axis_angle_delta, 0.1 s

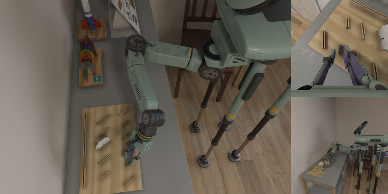R 642 341 54, 43 30 -85, 54 -84 -2, 24. Base. Camera 596 688 1065, -4 -55 -84, -99 11 -2

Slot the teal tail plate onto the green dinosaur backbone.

position: 0.0 0.0 -1.2
base: 0.0 0.0 0.0
